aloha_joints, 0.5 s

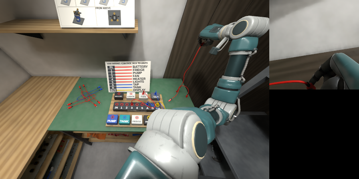R joints -44 49 113 100 61 -83 -48, 101 -752 1293, 3 -68 -74, 93 -24 27, 0, tips 13 36 123, 17 56 125, 7 45 62, -10 43 56, -22 42 51. Torso joints 802. Base. Head -54 49. Camera 95 -71 1520, 39 -52 -76, -80 -59 0
[-0.765, 0.862, 1.969, 1.749, 1.059, -1.450, -0.846, 0.00, 0.013, 0.036, 0.123, 0.017, 0.056, 0.125, 0.007, 0.045, 0.062, -0.010, 0.043, 0.056, -0.022, 0.042, 0.051, 0.802, 0.000, 0.000, 0.000, -0.935, 0.856]

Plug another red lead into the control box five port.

[-0.739, 0.735, 1.755, 1.927, 1.160, -1.546, -0.781, 0.00, 0.021, 0.061, 0.112, 0.021, 0.031, 0.112, 0.007, 0.045, 0.063, -0.010, 0.043, 0.056, -0.021, 0.041, 0.051, 0.802, 0.000, 0.000, 0.000, -0.934, 0.856]
